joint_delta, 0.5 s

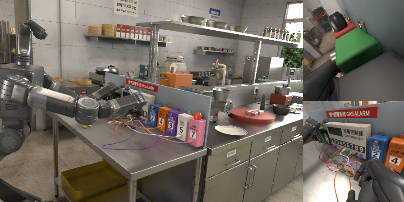R joints 80 19 -69 57 114 -64 -5, 576 18 133, -48 47 -74, 71 71 0, 14, tips 17 27 106, 17 67 108, 6 43 74, -10 40 66, -22 39 59. L joints 57 12 38 62 -61 -85 71, 517 623 50, 14 16 -98, 41 -91 -9, 23, tips 10 -29 124, 25 -66 126, 5 -67 125, -10 -42 58, -22 -41 53. Torso joints 249. Base. Camera 356 -1330 526, 25 94 -21, 97 -24 6

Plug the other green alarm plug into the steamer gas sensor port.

R500500500500500500500499t500500500i500500500m500500500r500500499l500500500 L496498532537542496463502t505502501i499499500m501501500r500501507l500501506 B500500500
